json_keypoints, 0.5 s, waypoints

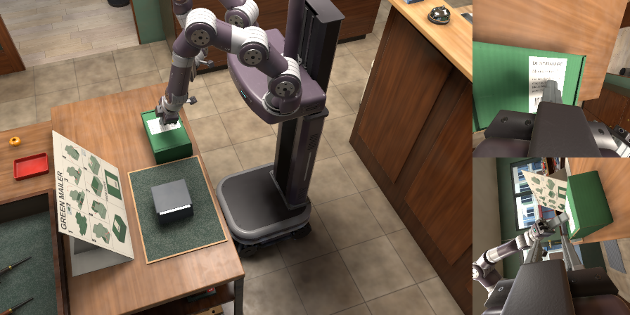R 338 -145 143, 61 79 0, 0 0 -100, 40. L 441 -22 91, 22 -40 -89, -8 -92 39, 0. Base. Camera 576 1130 1270, -22 -59 -78, -94 35 0
{"right": {"points": [265.2, -240.4, 143.1, 338.5, -145.2, 172.9, 338.2, -145.3, 112.4]}, "left": {"points": [414.3, 26.1, 197.5, 440.4, -30.8, 94.6, 442.0, -12.5, 86.8]}, "base": [0.0, 0.0, 0.000]}

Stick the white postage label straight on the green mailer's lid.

{"right": {"points": [264.3, -240.6, 143.1, 337.5, -145.5, 173.1, 337.3, -145.5, 112.6]}, "left": {"points": [379.1, 26.0, 201.8, 405.2, -31.0, 99.0, 406.9, -12.7, 91.2]}, "base": [0.0, 0.1, 0.000]}
